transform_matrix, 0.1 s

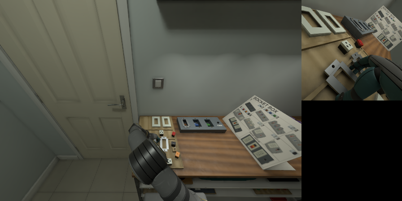R 459 145 23, 9 1 -100, 17 -99 1, 60, tips 13 2 105, 20 77 106, 5 73 105. Base. Camera 28 159 677, 82 0 -57, 0 -100 0
matrix: 0.982 0.168 0.089 0.459 0.168 -0.986 0.006 0.145 0.089 0.009 -0.996 0.023; gripper: 0.060; thumb: 0.013 0.002 0.105; index: 0.020 0.077 0.106; middle: 0.005 0.073 0.105
base: 0.000 0.000 0.000

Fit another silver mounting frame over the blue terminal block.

gripper: 0.061; thumb: 0.013 0.000 0.105; index: 0.020 0.074 0.106
